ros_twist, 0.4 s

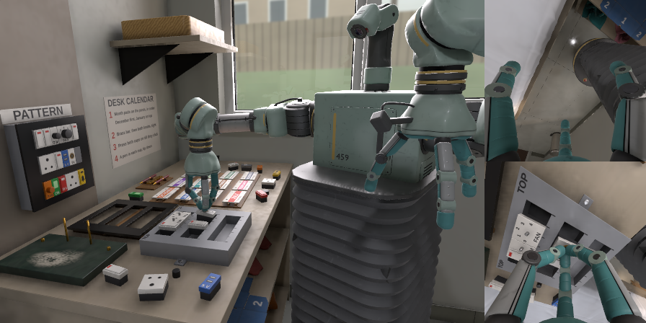R 378 -295 82, 0 0 -100, -49 87 0, 1, tips 0 -8 147, 8 4 147, -7 4 147. L 360 220 228, 0 0 -100, 0 -100 0, 142, tips 0 82 147, 71 -41 147, -71 -41 147. Base. Camera 860 338 398, -68 -69 -24, -70 71 -3

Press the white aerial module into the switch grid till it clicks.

right_twist: {linear: {x: -0.001, y: 0.000, z: -0.015}, angular: {x: 0.00, y: 0.00, z: 0.00}}
right_gripper: {position: 0.000}
right_thumb: {thumb_x: 0.000, thumb_y: 0.007, thumb_z: -0.003}
right_index: {index_x: -0.010, index_y: -0.007, index_z: -0.005}
right_middle: {middle_x: 0.010, middle_y: -0.007, middle_z: -0.007}
left_twist: {linear: {x: 0.000, y: 0.000, z: 0.000}, angular: {x: 0.00, y: 0.00, z: 0.00}}
left_gripper: {position: 0.142}
left_thumb: {thumb_x: 0.000, thumb_y: 0.000, thumb_z: 0.000}
left_index: {index_x: 0.000, index_y: 0.000, index_z: 0.000}
left_middle: {middle_x: 0.000, middle_y: 0.000, middle_z: 0.000}
cmd_vel: {linear: {x: 0.000, y: 0.000}, angular: {z: 0.000}}
